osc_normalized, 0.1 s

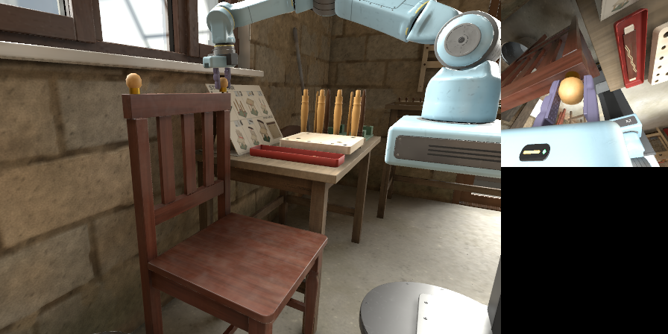R 710 24 903, -1 -8 -100, -21 -97 8, 33. Camera 115 873 892, 49 -83 -25, -86 -51 1

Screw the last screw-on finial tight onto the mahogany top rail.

[-0.012, 0.002, 0.001, 0.001, 0.002, -0.171, 0.22]
